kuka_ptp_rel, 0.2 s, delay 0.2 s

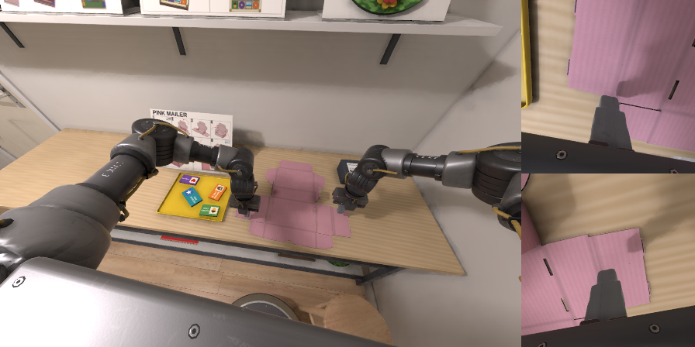R joints 87 26 -119 86 -59 -1 -29, 546 -239 57, 1 1 -100, 0 -100 -1, 0. L joints 79 19 -109 99 -69 -14 -11, 462 141 42, 1 0 -100, 0 -100 0, 0. Torso joints 807. Base. Head 11 49. Camera 127 16 700, 65 13 -75, 19 -98 0

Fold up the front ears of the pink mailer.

R: PTP_REL {A1 -1.67, A2 2.23, A3 -0.17, A4 7.85, A5 -0.21, A6 -5.49, A7 4.49}
R: GRIP(1.3)
L: PTP_REL {A1 -1.35, A2 -0.18, A3 -0.47, A4 -1.08, A5 0.94, A6 -1.03, A7 -0.97}
L: GRIP(0.4)
